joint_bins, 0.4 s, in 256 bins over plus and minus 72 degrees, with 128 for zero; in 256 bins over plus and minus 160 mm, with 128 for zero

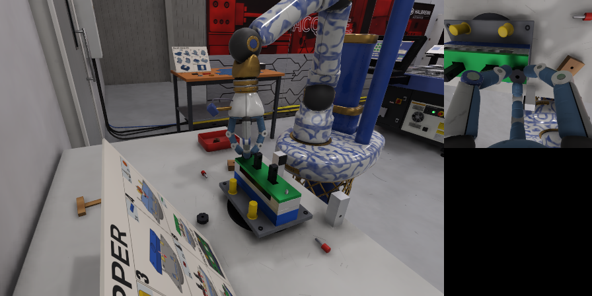R joints -34 19 -40 107 24 58 120, 490 48 124, 5 15 -99, -72 -67 -14, 22, tips 0 -19 146, 16 9 145, -18 9 147. Torso joints 487. Base. Camera 899 411 394, -60 -67 -44, -75 66 2

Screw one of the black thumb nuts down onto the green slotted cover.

122 130 120 128 132 130 176 36 128 124 130 132 129 129 123 132 130 128 128 128 128
